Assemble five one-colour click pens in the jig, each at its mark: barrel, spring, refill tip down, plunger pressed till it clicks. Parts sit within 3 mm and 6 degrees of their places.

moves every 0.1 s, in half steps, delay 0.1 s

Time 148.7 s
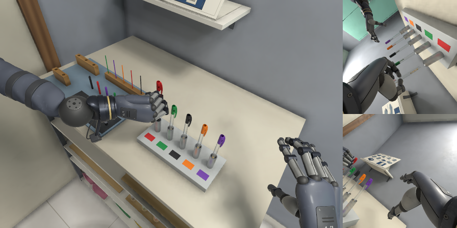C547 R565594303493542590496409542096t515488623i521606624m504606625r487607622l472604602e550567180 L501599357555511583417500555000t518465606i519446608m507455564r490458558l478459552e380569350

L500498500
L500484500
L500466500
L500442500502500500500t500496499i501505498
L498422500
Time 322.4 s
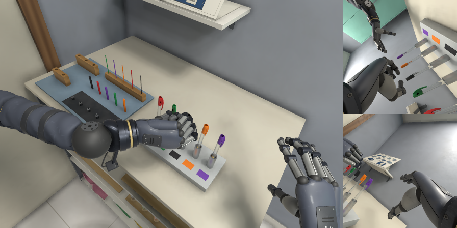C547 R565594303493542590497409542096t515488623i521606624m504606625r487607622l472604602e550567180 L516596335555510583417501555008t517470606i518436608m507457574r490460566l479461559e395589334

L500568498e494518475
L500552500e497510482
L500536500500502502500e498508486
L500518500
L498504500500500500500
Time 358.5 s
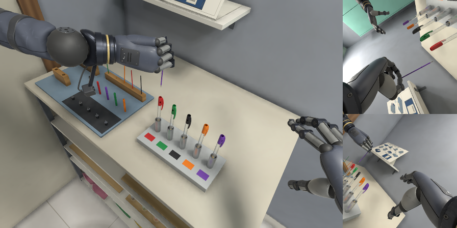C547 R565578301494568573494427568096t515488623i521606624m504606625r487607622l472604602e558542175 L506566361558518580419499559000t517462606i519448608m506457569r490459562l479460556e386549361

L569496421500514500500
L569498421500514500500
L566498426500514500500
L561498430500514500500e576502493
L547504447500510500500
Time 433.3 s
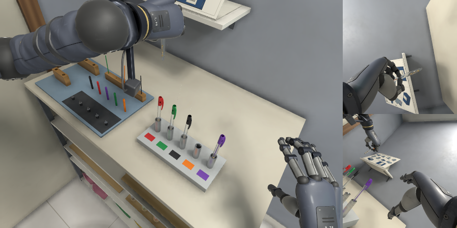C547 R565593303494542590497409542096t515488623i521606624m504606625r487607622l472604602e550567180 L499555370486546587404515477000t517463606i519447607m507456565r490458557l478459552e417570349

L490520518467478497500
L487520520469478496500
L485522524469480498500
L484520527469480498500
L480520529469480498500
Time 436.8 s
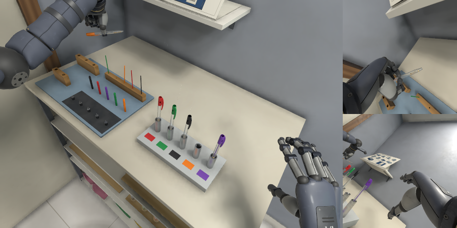C547 R565593303494542590497409542096t515488623i521606624m504606625r487607622l472604602e550567180 L443594435503600503544502410000t517463606i519447607m507456565r490458557l478459552e411575347

L472572530499492496500
L479588521
L489586510
L498570500
L502546498
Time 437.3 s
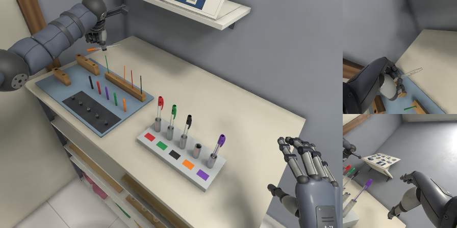C547 R565593303494542590497409542096t515488623i521606624m504606625r487607622l472604602e550567180 L439614440505600502550499413000t517463606i519447607m507456565r490458557l478459552e411576346

L502520498
hold
hold
L498506500505502493500
L498512500508504485500
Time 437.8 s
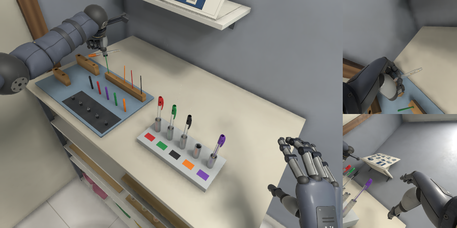C547 R565593303494542590497409542096t515488623i521606624m504606625r487607622l472604602e550567180 L439618440506600503550500413000t517463606i519447607m507456565r490458557l478459552e411577345

L496514501507502481500
L496510499509500478500e469522482
L493502497513500468500
L489490496520502455500
L483478492525500440500
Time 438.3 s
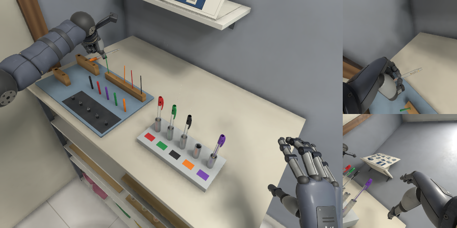C547 R565593303494542590497409542096t515488623i521606624m504606625r487607622l472604602e550567180 L439620440529595512548497412000t517463606i519447607m507456565r490458557l478459552e403584340

L474472490530500429500
L470474486531500423500t501496498i500502500m500499500
L468478487531500423500
L470486488527500435500
L475494492521500450500
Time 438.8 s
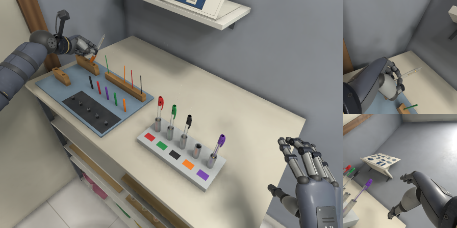C547 R565593303494542590497409542096t515488623i521606624m504606625r487607622l472604602e550567180 L433612437581547534543490410000t517463606i519447608m507455564r490458557l478459552e386597321

L480498491518500457500
L480498491516500459500
L481502493513500464500i501504498e476500487
L483502494512500470500e520512485
L491500495509500478500e534514487
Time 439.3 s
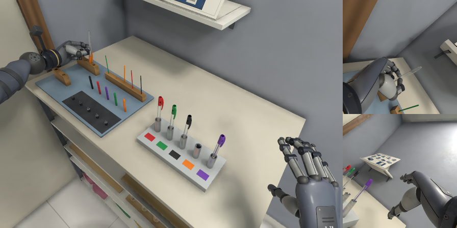C547 R565593303494542590497409542096t515488623i521606624m504606625r487607622l472604602e550567180 L428610436591515538540489409000t518463606i519446608m507455564r490458557l478459552e378597318

hold
hold
hold
L500494500
L502488500500500502500
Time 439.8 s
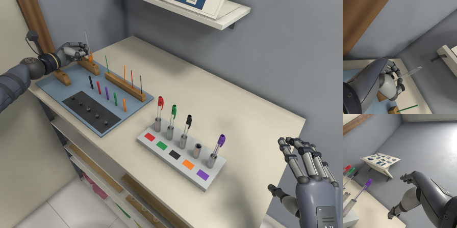C547 R565593303494542590497409542096t515488623i521606624m504606625r487607622l472604602e550567180 L428610435592508538539489409000t518463606i519446608m507455564r490458557l478459552e382599316

L502486500503500504500
L500488500
L500492500
hold
L500500500
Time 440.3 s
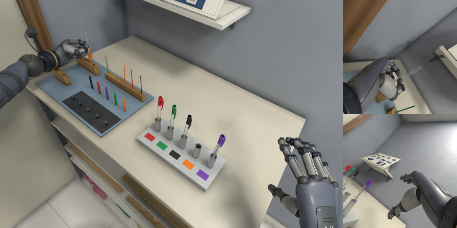C547 R565593303494542590497409542096t515488623i521606624m504606625r487607622l472604602e550567180 L428607435592509538539490408000t518463606i519446608m507455564r490458557l478459552e380598316

Lt500497499i501505497
L500502500
L500516500
L498528498
L498516500
L500500500
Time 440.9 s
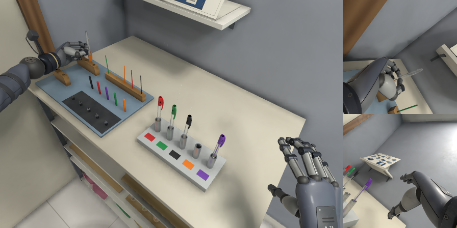C547 R565593303494542590497409542096t515488623i521606624m504606625r487607622l472604602e550567180 L428610435592509538539490408000t517463606i520447607m507455564r490458557l478459552e383599316

L500496500
hold
L500498500
hold
hold
hold
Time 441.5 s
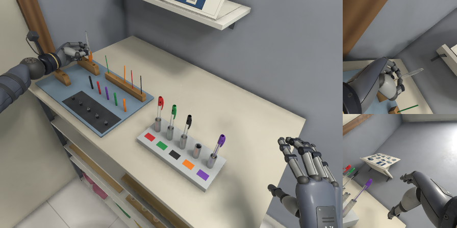C547 R565593303494542590497409542096t515488623i521606624m504606625r487607622l472604602e550567180 L428610436592509538539490408000t517463606i520448607m507455564r490458557l478459552e382599316

L498494498500500498500t501496498i500502499
L498490498497500494500
L496484499495500491500
L496478499494500489500
L496480499494500489500
L498486498495500493500
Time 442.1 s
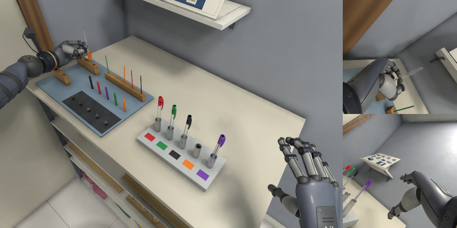C547 R565593303494542590497409542096t515488623i521606624m504606625r487607622l472604602e550567180 L427606435592504538538484409000t517463606i519448607m507455564r490458557l478459552e379598316

L498492498497500496500
hold
hold
hold
L500530500
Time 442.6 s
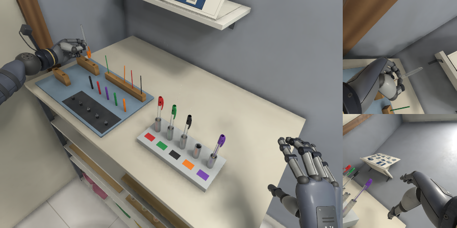C547 R565593303494542590497409542096t515488623i521606624m504606625r487607622l472604602e550567180 L427604435592502538538482409000t517463606i519448607m507455564r490458557l478459552e378598316

L500552500
hold
L500502500
L500496498
hold
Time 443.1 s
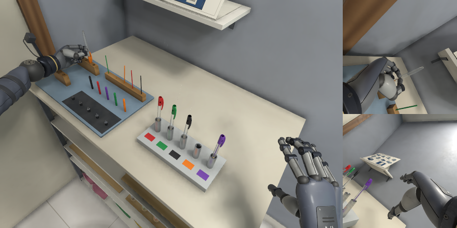C547 R565594303494542590497409542096t515488623i521606624m504606625r487607622l472604602e550567180 L427611435593502538538482409000t517463606i519448607m507455564r490458557l478459552e383599315

hold
hold
L492502499510500488500
L483504496521500481500
L489504496518498485500
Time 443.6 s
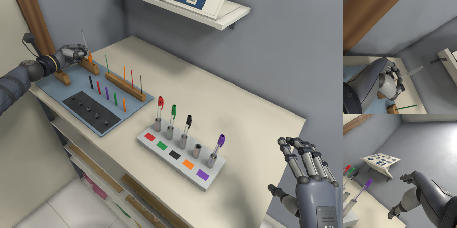C547 R565593303494542590497409542096t515488623i521606624m504606625r487607622l472604602e550567180 L426610435593498538537483409000t518463606i519448607m507455564r490458557l478459552e385599315

L498500498
L500500498502500498500
hold
hold
hold
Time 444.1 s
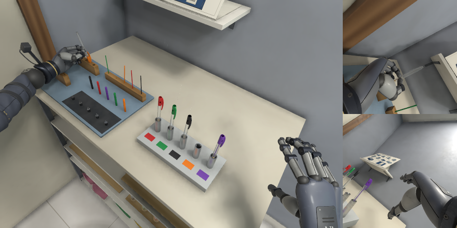C547 R565593303494542590497409542096t515488623i521606624m504606625r487607622l472604602e550567180 L425611434592488538537488408000t517463606i519448607m507455564r490458557l478459552e393600315

L500486500498500502500
L500470500497500507500
L498454500497500510500
L498446498497500510500
L498452498497500508500
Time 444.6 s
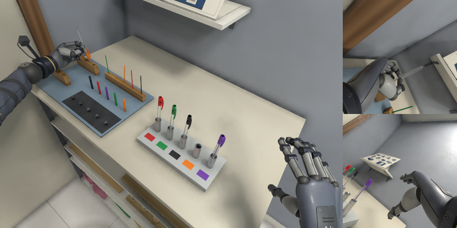C547 R565593303494542590497409542096t515488623i521606624m504606625r487607622l472604602e550567180 L425604434592494538537488408000t517463606i519448607m507455564r490458557l478459552e384600314

L500464498497500507500
L502480500
hold
hold
hold
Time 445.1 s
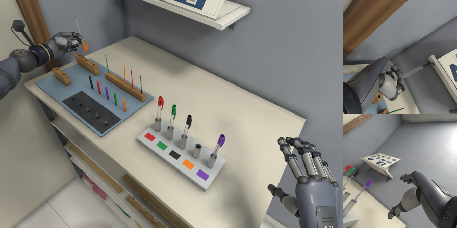C547 R565593303494542590497409542096t515488623i521606624m504606625r487607622l472604602e550567180 L425597434592498538538488408000t517463606i519448607m507455564r490458557l478459552e377598314

L500562502
L505610503
L510580501
L506514501
hold
